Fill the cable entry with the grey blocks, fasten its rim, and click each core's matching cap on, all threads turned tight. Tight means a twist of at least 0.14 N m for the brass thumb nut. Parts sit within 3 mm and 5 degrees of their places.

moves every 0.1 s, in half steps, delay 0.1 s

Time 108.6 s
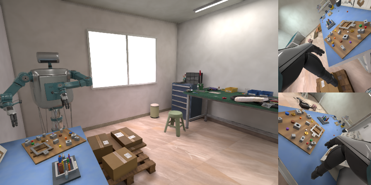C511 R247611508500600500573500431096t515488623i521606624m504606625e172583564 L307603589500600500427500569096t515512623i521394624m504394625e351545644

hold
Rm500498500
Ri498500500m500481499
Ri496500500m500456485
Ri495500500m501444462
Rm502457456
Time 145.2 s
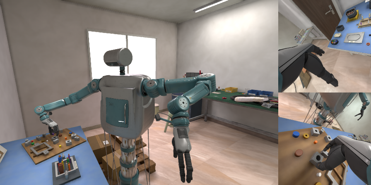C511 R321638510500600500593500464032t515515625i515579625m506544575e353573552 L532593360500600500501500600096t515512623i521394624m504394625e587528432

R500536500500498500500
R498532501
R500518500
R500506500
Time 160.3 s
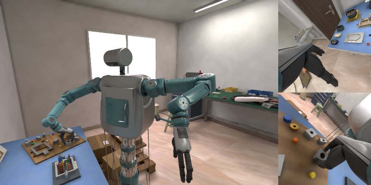C511 R358645494499600500584501554020t515522624i516570625m506543572e346566539 L532593360500600500501500600096t515512623i521394624m504394625e587528432

Ri501486497m500500497
Rm500500497
R500498500
R500492500m500500497
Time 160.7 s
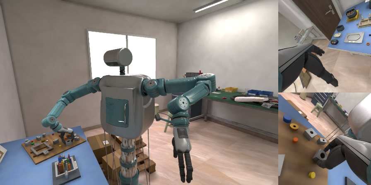C511 R358645494500600500584501554019t515522624i515570625m506544568e346566539 L532593360500600500501500600096t515512623i521394624m504394625e587528432

R499476498
R499456498m500500497
R506438481
R519430448
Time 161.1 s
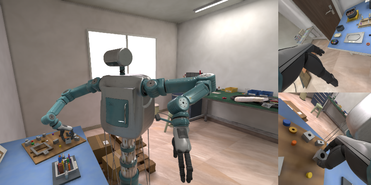C511 R358638493499600500584501554019t515522624i515570625m507544565e345564540 L532593360500600500501500600096t515512623i521394624m504394625e587528432

R532440415501500497500m500501498
R540462391
R544478380e509532389
R545484378
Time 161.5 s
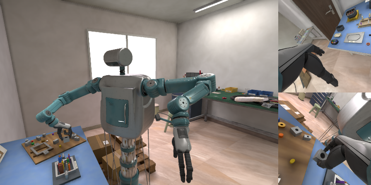C511 R365628474501600500584499554020t515522624i515570625m507545563e345566529 L532593360500600500501500600096t515512623i521394624m504394625e587528432

R545484378
R547484375
R547484375
R545484378
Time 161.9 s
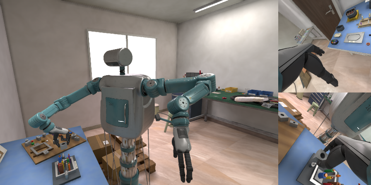C511 R375624448501600501584499554020t515522624i515570625m507545563e351571503 L532593360500600500501500600096t515512623i521394624m504394625e587528432

R544486380
R542488386
R534500410
R522520445
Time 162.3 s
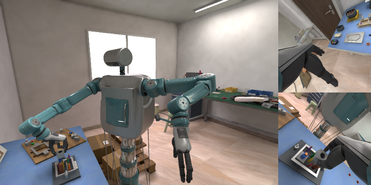C511 R384622426501600501584499554020t515522624i515570625m507545563e365568478 L532593360500600500501500600096t515512623i521394624m504394625e587528432

R509526473
R501516491
R499504498498498501500
hold
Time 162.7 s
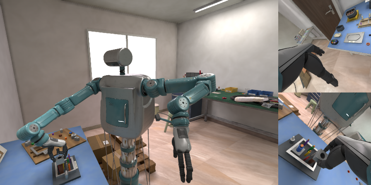C511 R387625418501600500584499554020t515522624i515570625m507545563e374567469 L532593360500600500501500600096t515512623i521394624m504394625e587528432

hold
hold
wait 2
R500502500501500504500t501517496i503483496
R500504500500502506500t501518495i503482495
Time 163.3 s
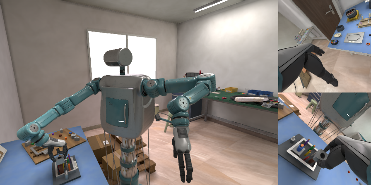C511 R387625418500600500584500555020t515522624i515570625m507545563e374567469 L532593360500600500501500600096t515512623i521394624m504394625e587528432

R502510499t501519495i503481495
R501518502i502481495
R501524502
R501526502
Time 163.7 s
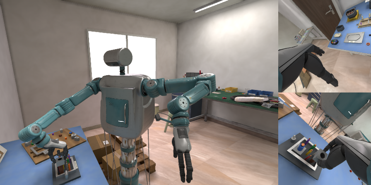C511 R387628418498600500584502554019t515523624i516570626m507545563e374568469 L532593360500600500501500600096t515512623i521394624m504394625e587528432

R500526500
R498526501
R498528501
R498526501
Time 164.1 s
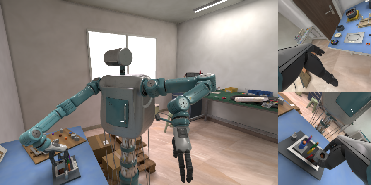C511 R387633418498600500584502554019t514523624i516570626m507545563e376569469 L532593360500600500501500600096t515512623i521394624m504394625e587528432

R498518501
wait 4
R500502500t502510498i501490498
R500500500t499500500i500499500
Rt500499500i500501500
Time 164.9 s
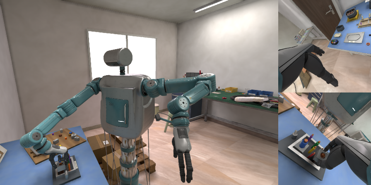C511 R387636418498600500584502554020t515523624i516570626m507545563e378570468 L532593360500600500501500600096t515512623i521394624m504394625e587528432

R500496500t500499500i500502500
R500486500t500498500i500502500
R498478501501500497500t500498500i500502500
R498474501t500497500i500502500
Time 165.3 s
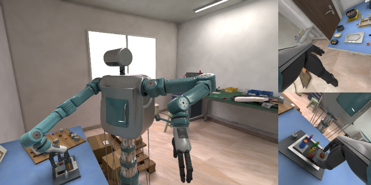C511 R387634418498600500584502554024t514520624i516573626m507545563e377570468 L532593360500600500501500600096t515512623i521394624m504394625e587528432

R500476500499500496500t500498500i500502500m500499503
R500484500t501499500m500499506
R500494500m500500507
Rm500500506
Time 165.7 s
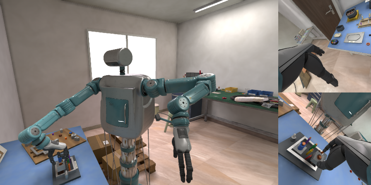C511 R387630418500600500584500554026t514518624i516575626m507543567e375569469 L532593360500600500501500600096t515512623i521394624m504394625e587528432

Rm500500506
Rt500503500i499496499
R501500497500506500500t500508500i499490499
R502500495500512500500t500512500i500487500
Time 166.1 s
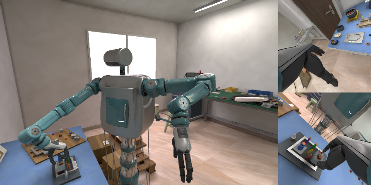C511 R387630418500600500584500554024t515520624i515573625m507543574e375569469 L532593360500600500501500600096t515512623i521394624m504394625e587528432

R502500493500514500500t500511500e494496502
R500500494500514500500t501504499i501496499
R500500494500514500500t502516496i503484495m500500498
R502502495500514500500t500502500i500499500m500500501
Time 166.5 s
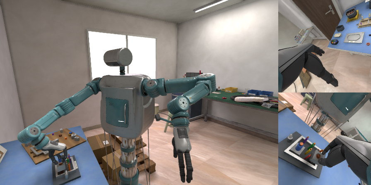C511 R387630417500600500589500545007t515531624i516562625m507544574e374568470 L532593360500600500501500600096t515512623i521394624m504394625e587528432

R504500494500514500500t500507498i501492498m500500499
R502500495500514500500t499494502i498507502m500500501
R502500495500514500500t499496501
R502502495500512500500i499506502
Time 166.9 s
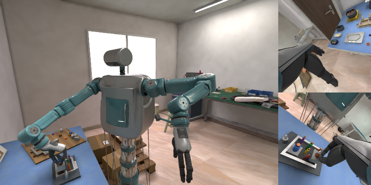C511 R387630415499600500594500535000t516535623i516557624m507544573e373569471 L532593360500600500501500600096t515512623i521394624m504394625e587528432

R500510496500508500500t500498501
R499518498
R500526500
R501532502
